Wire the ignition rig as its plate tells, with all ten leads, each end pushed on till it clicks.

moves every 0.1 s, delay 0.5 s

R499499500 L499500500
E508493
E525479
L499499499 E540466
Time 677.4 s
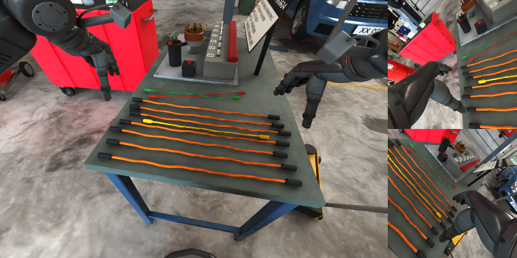C548 R561560327500600500482499598096t515488623i521606624m504606625r487607622l472604602e623506249 L447560345500600500517500401096t515512623i521394624m504394625r487393622l472396602e394546277 E490538

R499499499 E539466
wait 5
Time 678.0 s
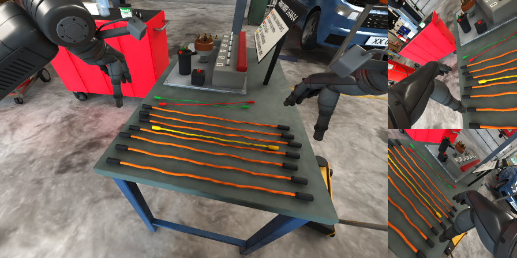C543 R570562319499600500492500600096t515488623i521606624m504606625r487607622l472604602e625508236 L459562349500600500507500400096t515512623i521394624m504394625r487393622l472396602e399547287 E496533

hold
hold
Lm500501500
Li498500500m500515500r500508501l500501501
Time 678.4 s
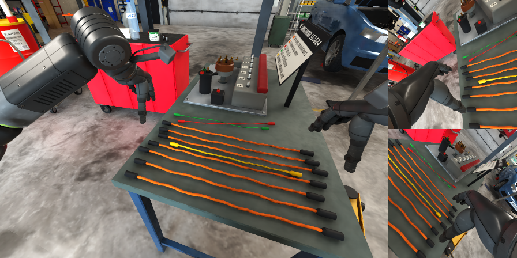C540 R576563314499600501498499600096t515488623i521606624m504606625r487607622l472604602e625509228 L467563351500600500501500400096t515512623i521394624m504394625r487393622l472396602e403548293 E500530

Li496500500m500547485r500538496l502520507
Li495500500m501555465r502563471l505552498
Lm502542453r502554450l507562471
Li498500500m502518464r502527451l505541452
Lr501505473
Ll500500485
Lr500499497l501500498
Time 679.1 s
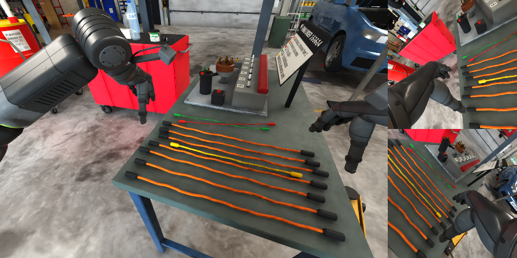C540 R576563314499600501498499600096t515488623i521606624m504606625r487607622l472604602e625509228 L467563351500600500501500400080t515512623i517394624m504439611r487434616l474420609e403548293 E500530

Rm500499500 Ll501500498
Ri498500500m500485500r500492501l500499501
Ri496500500m500453485r500462496l502480507 Ll500500498
Ri495500500m501445465r502437471l505448498 Ll500500499
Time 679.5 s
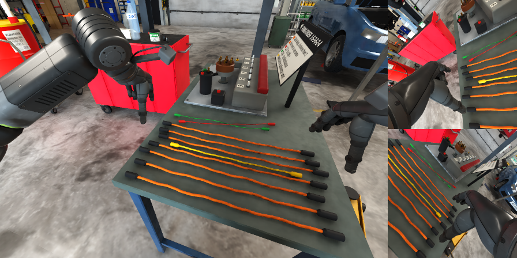C540 R576563314500600501498499600096t515488623i521606624m504606625r487607622l472604602e625509228 L467563351500600500501500400072t515512623i515395624m506457575r490460567l479461563e403548293 E500530

Rm502458453r502447450l507438471 Ll500500499
Ri498500500m502482464r502474451l505459452
Rr501495473l502486462
Rl500500482
Rr500500498
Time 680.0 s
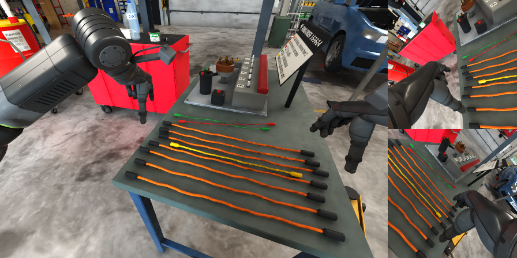C540 R576563314500600501498499600080t515488623i517606624m504561611r487566616l474580609e625509228 L467563351500600500501500400072t515512623i515394624m506457575r490460566l479461560e403548293 E500530

Rr500500498l501500498 B500502499
B500507494
Rr500500499 B501514488
Rl500501499 B501523481
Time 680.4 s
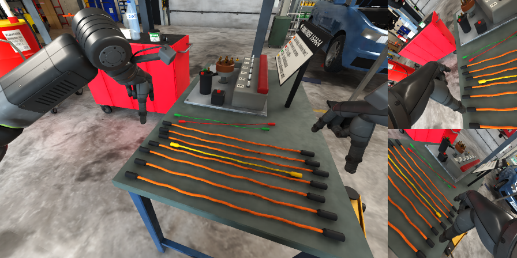C540 R576563314500600501498499600072t515488623i516605624m506543575r490540568l478538562e625509228 L467563351500600500501500400072t515512623i515394624m506457575r490459566l479461560e403548293 E500530

B501530475
B502538469
B503545464
B503551458
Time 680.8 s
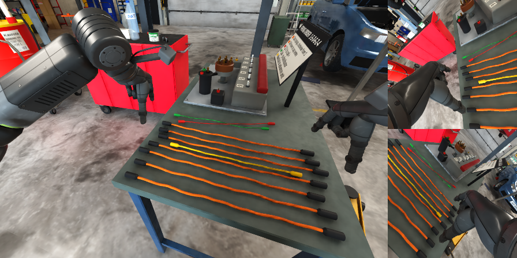C540 R576563314499600500498500600072t515488623i516605624m506543575r490540566l479538560e625509227 L467563351500600500501500400072t515512623i515394624m506457575r490459566l479461560e403548292 E500530

B503556453
B504561449
L501501502 B505564447
B506568443
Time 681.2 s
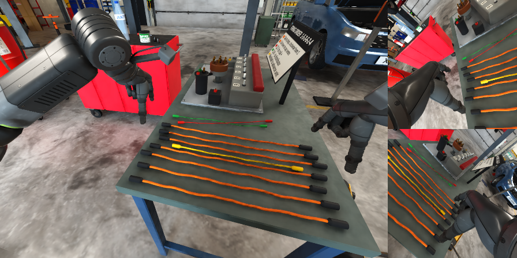C540 R576563314499600501498499600072t515488623i516605624m506543575r490540566l479539559e625509228 L467563351500600500501500400072t515512623i515394624m506457575r490459566l479461560e403549293 E500530

B507571440
B507574439
B506574438
B506575437
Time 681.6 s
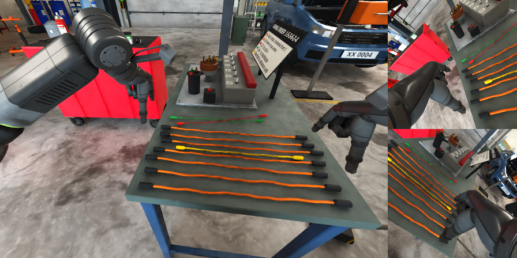C540 R576563314499600501498499600072t515488623i516605624m506543575r490540566l479539559e625509228 L467563351500600500501500400072t515512623i515394624m506457575r490459566l479461560e403548293 E500530

B506575437
B506574439
B506570441
B506568443
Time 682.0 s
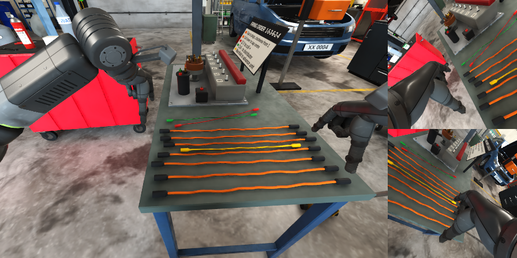C540 R576563314500600500498500600072t515488623i516605624m506543575r490540566l479539559e626509227 L467563351500600500501500400072t515512623i515394624m506457575r490459566l479461560e404548292 E500530

B505564446
B504559451
B503554455
B503548460
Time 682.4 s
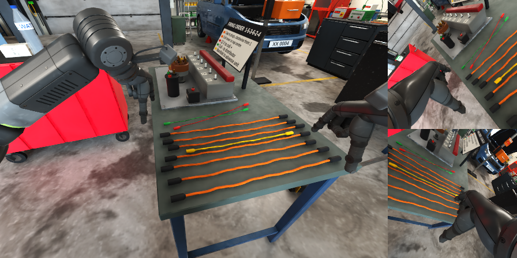C540 R576563314499600500498500600072t515488623i516605624m506543575r490540566l479539559e625509228 L467563351500600500501500400072t515512623i515394624m506457575r490459566l479461560e404549293 E500530

B503543464
B502536470
B501529476
B501521483
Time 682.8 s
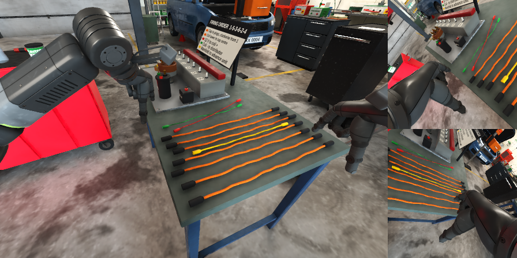C540 R576563314500600501498499600072t515488623i516605624m506543575r490540566l479539559e626509227 L467563351500600500501500400072t515512623i515394624m506457575r490459566l479461560e404548293 E500530

B501513489
hold
B501505494
B504511486
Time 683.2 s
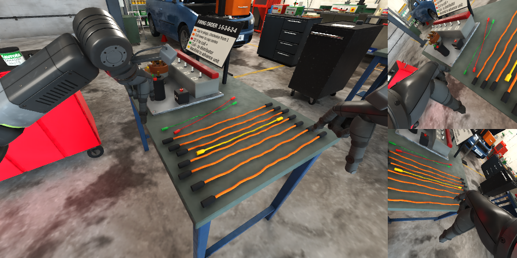C540 R576563314500600500499500600072t515488623i516605624m506543575r490540566l479539559e627509227 L467563351500600500501500400072t515512623i515394624m506457575r490459566l479461560e405548292 E500530

B507521474
B511531464
B514540455
B518547446
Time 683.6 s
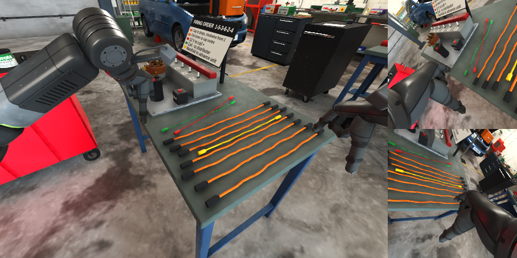C540 R576563314500600500498500600072t515488623i516605624m506543575r490540566l479539559e626509227 L467563351500600500501500400072t515512623i515394624m506457575r490459566l479461560e404548292 E500530

B521552437
B523557429
B525560424
B525564421
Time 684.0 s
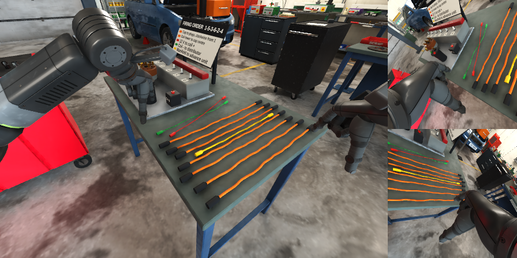C539 R576563315500600501498499600072t515488623i516605624m506543575r490540566l479539559e626509229 L467563351500600500501500400072t515512623i515394624m506457575r490459566l479461560e404549294 E500530

B526566419
B527567418
B528567418
B527565420
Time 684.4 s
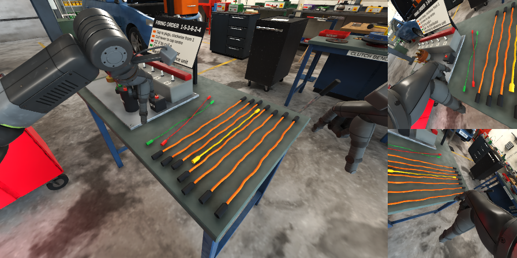C540 R576563314499600500498500600072t515488623i516605624m506543575r490540566l479539559e625509227 L467563350500600500501500400072t515512623i515394624m506457575r490459566l479461560e403548292 E500530

B525562423
B523558429
B521553435
B518547442
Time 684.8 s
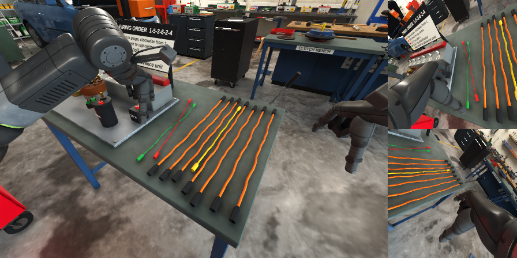C540 R576563314500600501498499600072t515488623i516605624m506543575r490540566l479539559e626509228 L467563351500600500501500400072t515512623i515394624m506457575r490459566l479461560e404548293 E500530

B515541450
B512533461
B509525470
B506516480
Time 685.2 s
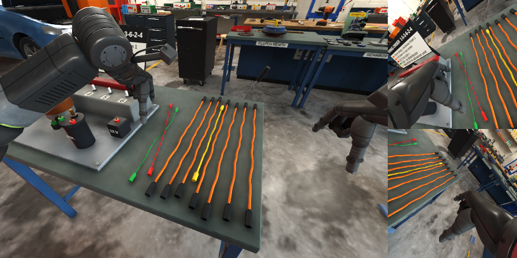C540 R576563314500600501498499600072t515488623i516605624m506543575r490540566l479539559e626509227 L467563351500600500501500400072t515512623i515394624m506457575r490459566l479461560e404548293 E500530

B502507491
hold
hold
hold
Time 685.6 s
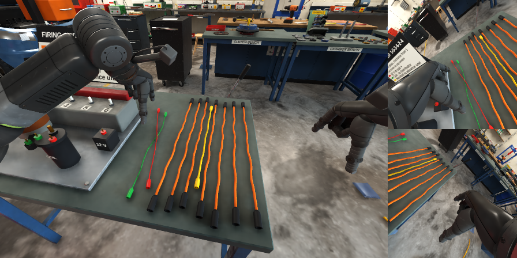C540 R576563314500600500499500600072t515488623i516605624m506543575r490540566l479539559e627509227 L467563350500600500501500400072t515512623i515394624m506457575r490459566l479461560e405548292 E500530

hold
hold
hold
hold
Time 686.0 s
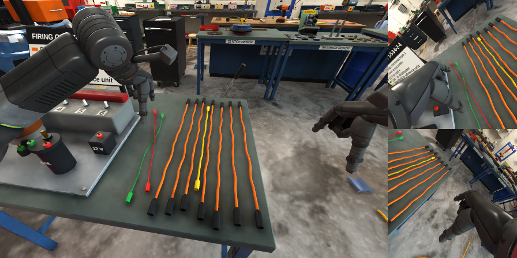C540 R576563314499600501498499600072t515488623i516605624m506543575r490540566l479539559e626509227 L467563350500600500501500400072t515512623i515394624m506457575r490459566l479461560e404548292 E500530

hold
R505503497t500505501i500496501 L497499493500503499500t500495501i500504501
R512508495t500510501i500490501 L494500485500507498500t500490501i500510501
R523516490t500512501i500489501 L489501472500513497500t500488501i500511501
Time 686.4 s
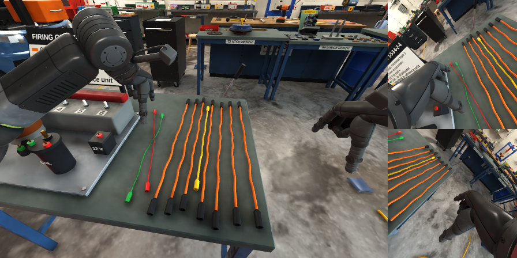C540 R576563314500600500498500600072t515488623i516605624m506543575r490540566l479539559e626509227 L467563351500600500501500400072t515512623i515394624m506457575r490459566l479461560e404548292 E500530

R532522487t500511499i500487496 L486501461500518496500t500489500i500513497
R536525485t500511494i500487488e519546477 L485501457499520496500t500489494i500513488
R534526486t500512487i500486483e505518471 L485501458498521496500t500488487i501514483
R535526486t501511484i501489487e492489466 L485501458498521496500t501489483i501511486
R541529484t501509488i501490494e487482465 L482502454498523495500t501491487i501510493
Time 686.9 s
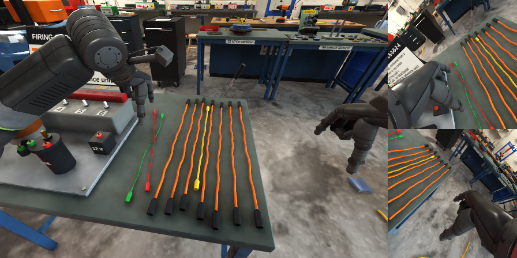C540 R580566313500600500498500600060t515495624i516598625m506543575r490540566l479539559e630516224 L466564347501600500494500400060t515505624i516402625m506457575r490459566l479461560e398550289 E500530

R544530483t501511494i501490499e488488471 L482502453497523495500t501489494i501510499
R540529484t500510498i501488500 L486501461497519496500t500489498i501512500
R531522488t501511499i501495500 L491500474498513497500t501488499i500505500
R520514493i501495500 L496500487499507499500i501505500
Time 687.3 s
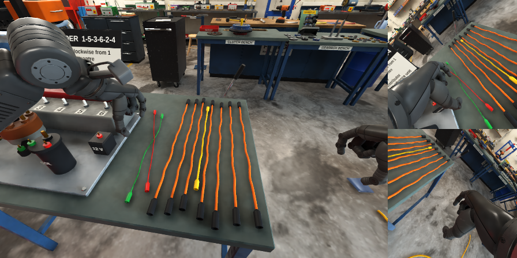C540 R593577308499600501498499600035t516511616i516579611m506543575r490540566l479539559e633526213 L460565330506600498467500406035t516489616i516421611m506457575r490459566l479461560e385556277 E500530

R510507497t501505500 L498500495499503500500
R503502499t500499500i500498499 Lt500502500i500501499
Rt500504497i501490495m500500498r500501498l500500499 Lt500497498i501510496m500500498r500500498l500500498
Rt500499500i500499500m500501500r500501500l500500501 Lt500501500i500501500m500499500r501500500l501500500
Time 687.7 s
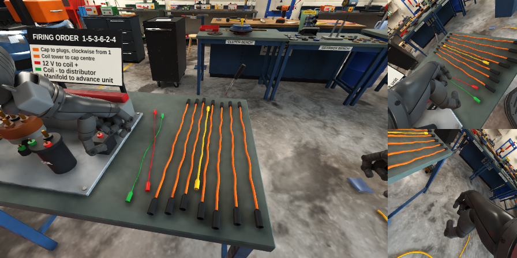C540 R610589302499600501498499600017t517523607i517566608m506543575r490540566l479539559e630522203 L455565313511599493441501419016t517476607i517434608m506457575r490459566l479461560e376558265 E500530

Rt500504499i500497499m500501500l501500500 L499500500t500496499i500504499m500499500
Rt500500501i499505502m500500501r500500501 Lt500500501i499496502m500500501r500500501l500500501
hold
hold
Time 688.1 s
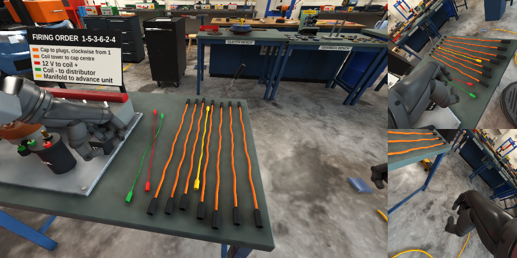C540 R614592301500600501498499600010t517528607i518563608m506543575r490540566l479539559e630522202 L454565311511599492438500422010t517471606i518436607m506457574r490459566l479461560e375558264 E500530

R499498500
Li500499500
hold
R499499499
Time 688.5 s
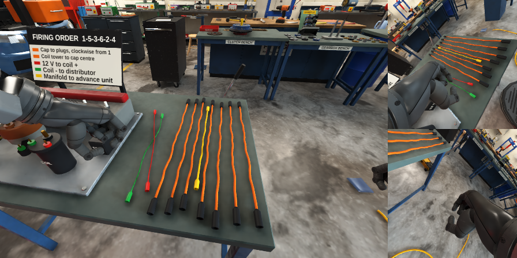C540 R614592301500600500498499600006t517531606i518561607m506544574r490541566l479539559e630522202 L454566311511599491438500422006t517469606i518439607m506456574r490460566l479461560e375559264 E500530

hold
hold
B502500505
B505501518
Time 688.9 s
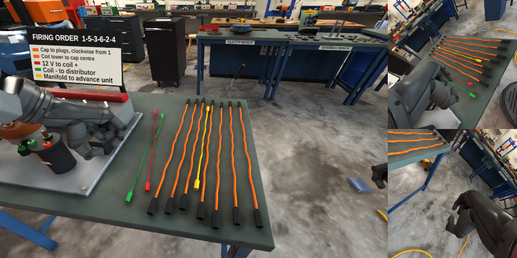C540 R614591301500600500498500600008t517531606i518563607m506543574r490541566l479539559e630522202 L454566311511599491438500422007t517469606i518437608m506457574r490460566l478461560e375559264 E500530

B510502535
B515502550
B519503561
B521504568
B522505573
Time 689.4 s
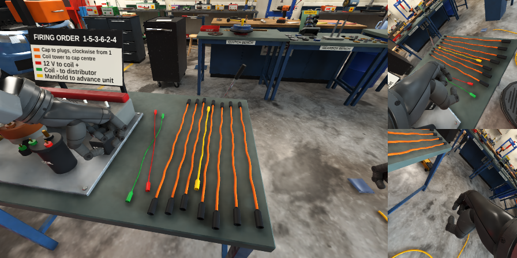C540 R614591301500600501498499600008t517531606i518563607m506543574r490541566l479539559e629522203 L454566311511599492438500422007t517469606i518437608m506457574r490460566l478461560e375559264 E500530

B522504572
B520504567
B518503558
B514502547
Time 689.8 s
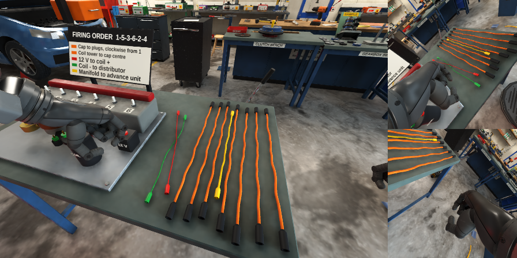C540 R614591301500600501498499600008t517531606i518563607m506543574r490541566l479539559e629522202 L454566311511599491438500422007t517469606i518437608m506457574r490460566l478461560e375559264 E500530

B510501532
B504501516
hold
hold
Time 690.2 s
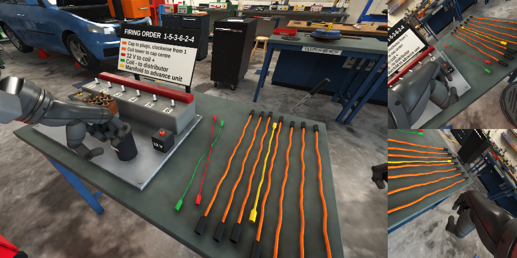C540 R614591301500600500498500600008t517531606i518563607m506543574r490541566l479539559e630522202 L454566311511599491438500422007t517469606i518437608m506457574r490460566l478461560e375558263 E500530

hold
hold
hold
hold
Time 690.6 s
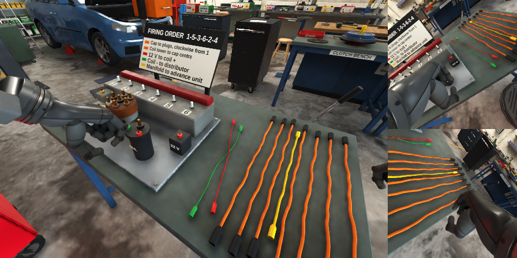C540 R614591300500600500498500600008t517531606i518563607m506543574r490541566l479539559e630522201 L454566310511599491438500422007t517469606i518437608m506457574r490460566l478461560e375558263 E500530

R499499500
hold
hold
hold
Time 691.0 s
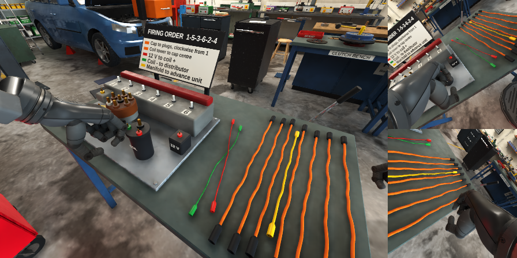C540 R614591301500600500498500600008t517531606i518563607m506543574r490541566l479539559e630522202 L454566311511599491438500422007t517469606i518437608m506457574r490460566l478461560e375559264 E500530

Re502507498
Re505515497
Re507520496
Re507520497
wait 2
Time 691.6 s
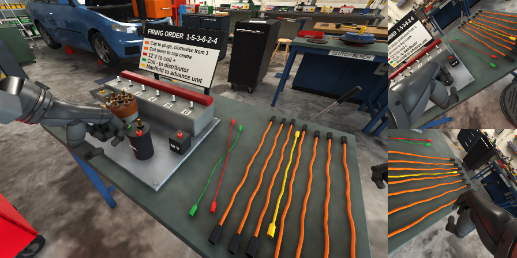C540 R614591301500600500498500600008t517531606i518563607m506543574r490541566l479539559e630523202 L454566311511599491438500422007t517469606i518437608m506457574r490460566l478461560e375559264 E500530

hold
hold
R497499506500498499500 L505501499499503500500
R494498514501495497500e507511515 L511503497499508499500
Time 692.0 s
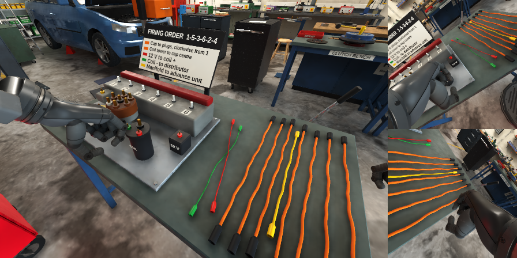C540 R614591301500600501498499600008t517531606i518563607m506543574r490541566l479539559e632530201 L454566311511599491438500422007t517469606i518437608m506457574r490460566l478461560e375559264 E500530

R489498528501491494500e513521530 L522507495498514498500
R485497539502488491500e516533543 L532510494496520497500
R481496549503484489500 L541512493495525497500
R479496555503482488500 L545514492495528497500
R478496558503481488500 L547514490494530497500
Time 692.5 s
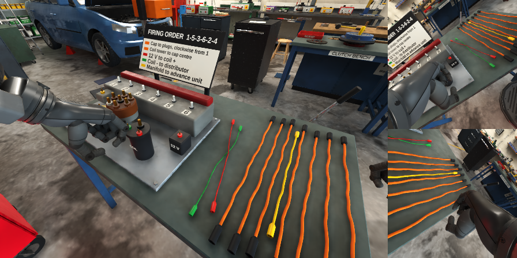C540 R613591304501600501495499600008t517531606i518563607m506543574r490541566l479539559e634532204 L456566310511599490434500425007t517469606i518437608m506457574r490460566l478461560e376559266 E500530

R477496558504481488500e489558572 L548515489494531497500
R476495557505481488500e481542567 L548514489494530497500
R476495555506482488500 L547514488494530498500
R476495554508482489500 L547513488494530499500
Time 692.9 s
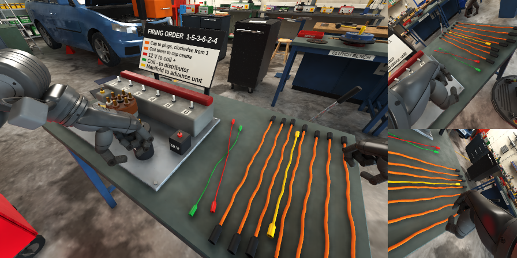C540 R606590322515599506474498597008t517531606i518563607m506543574r490541566l479539559e639550226 L472571307510598481413499450007t517469606i518437608m506457574r490460566l478461560e385564277 E500530

R477496555509482490500 L548514488494530500500
R478496555509481490500 L548514488494530501500
R478496554509481490500 L546514488494529502500e563495517
R479497552509482491500 L540515488495525502500e554489512
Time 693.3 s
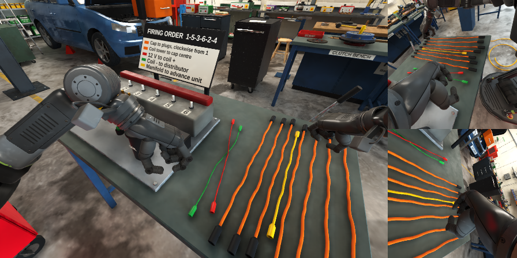C540 R597588346528594517450499586008t517531606i518563607m506543574r490541566l479539559e632569253 L491577302502595469400499492007t517469606i518437608m506457574r490460566l478461560e404570291 E500530

R482501549509484492500 L531518488496521501500e544494506
R488508541506488492500 L518522487498514501500
R494515532503491493500 L507525487499508501500
R500523522501495494500 L497527488501503501500
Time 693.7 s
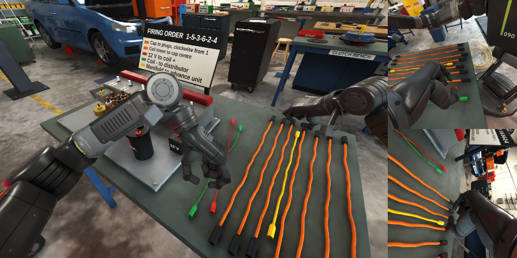C540 R588587369534587536429499570008t517531606i518563608m506543574r490541566l479539559e620573272 L511583298485592463406499535007t517469606i518437608m506457574r490460566l478461560e431571300 E500530

R504527515499498495500 L494526489501501501500
R506526510498500496500 L493521490501500501500
R505519507499500497500 L495516493501500501500
R503511503500500498500 L497509495
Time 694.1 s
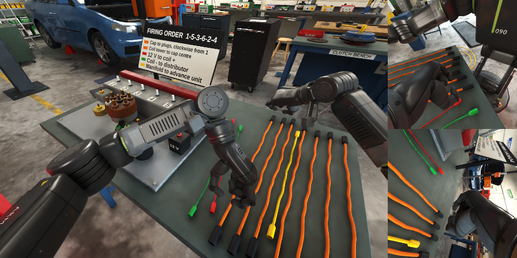C540 R583590387536580548417503556008t517531606i518563608m506543574r490541566l479539559e609574283 L519592293475590464416499555007t517469606i518437608m506457574r490460566l478461560e443572302 E500530

R501504501500500499500 L498503497
hold
R499499499
hold
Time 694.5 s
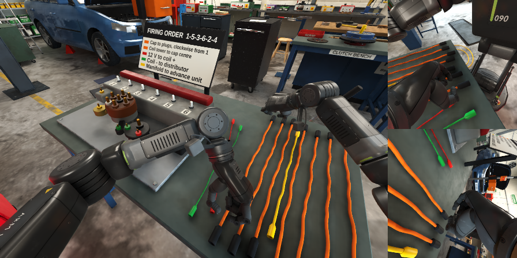C540 R585600393540579547417509554008t517531606i518563608m506543574r490541566l479539559e605576285 L517601289473590465417497556007t517469606i518437608m506457574r490460566l478461560e441577300 E500530

hold
hold
hold
hold
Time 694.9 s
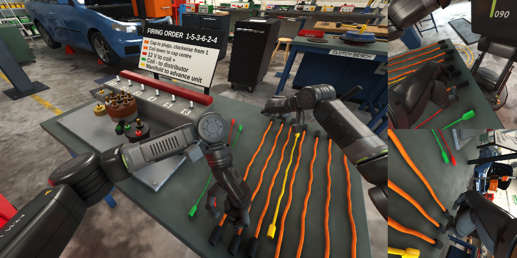C540 R586602393540578547417510554008t517531606i518563608m506543574r490541566l479539559e605576286 L517603289473590465417496556007t517469606i518437608m506457574r490460566l478461560e440578300 E500530

R499497498 L498498499
hold
hold
L499499498
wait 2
R500503499 L499505499500499500500
R500509499500499499500 L500510499
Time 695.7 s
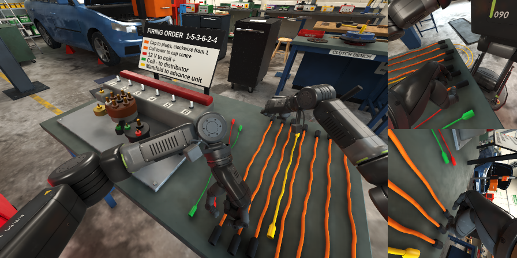C540 R586601393540578547417510554008t517531606i518563608m506543574r490541566l479539559e605576286 L517602289473590465417496556007t517469606i518437608m506457574r490460566l478461560e440578300 E500530

R500515498 L500515499
R499515499t500502500i500498500 L500516499t500497500i500503500
R499513499500500500500t500505500i500495500 L499515499t500495500i500505500
R499511499 L499511499
R499506499i500501500 L499506499i501505500
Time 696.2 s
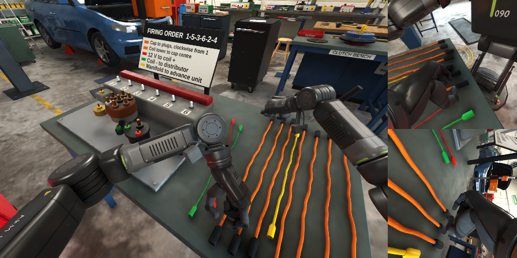C540 R586603393540578547416510554008t517531606i518563608m506543574r490541566l479539559e605577285 L517604289473590465416496555007t517469606i518437608m506457574r490460566l478461560e440579299 E500530

R500504498 Li501505500
R500504499t500502500 L500502500t499499500i500505500
R499504499 L499502500t499498500i500505500
Rt501502500 Lt499497500i500505500
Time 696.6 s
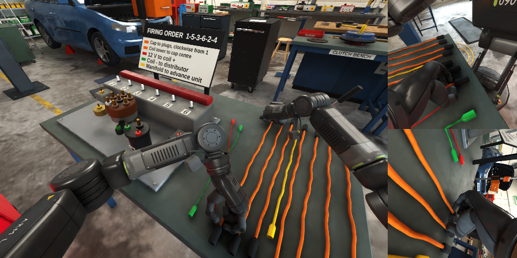C540 R586609393540578548416510554002t517534606i518560608m506543574r490541566l479539559e605579285 L517610288473590465416497555002t518466606i518441608m506457574r490460566l478461560e439582298 E500530

Rt501503500 Lt500501500
R499504499 Lt500495497i501505497l501500499
Rt500502500 Lt501484491i503515490m500500498r500500498l501500498
Rt500501500 Lt503475483i505522482m500500497r500500497l501500497
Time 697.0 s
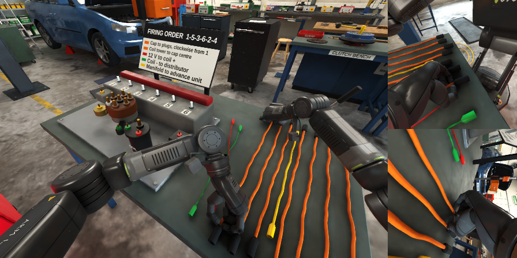C540 R586609394540578548416510554001t517536606i518561607m506543574r490541566l479539559e604580285 L517611289473590465416497555000t518465606i519445608m506457574r490460566l478461560e440583299 E500530

Lt504474482i506523481m500500497
Rt500503500 Lt503475482m500500497r500500497l501500497
Lm500500497r500500497
Rt500503500 Lm500500497l501500498
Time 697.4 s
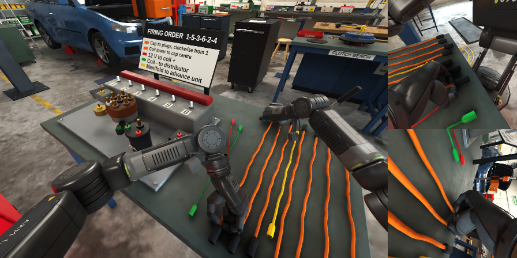C540 R586609394540578548416510554000t518539606i518561606m506543574r490541566l479539559e604580285 L517611289474590465416497555000t518464606i519446607m506457574r490460565l479461559e440583299 E500530

Rt500503500 Lm500500497r500500497l500500498
Rt500503500 Lm500500497l500500498
Rt501503498i500498500 Lm500500497r500499497l500500498
Rt502513491i502488495m500500497r500500498l500500498 Lm500500497l500499498
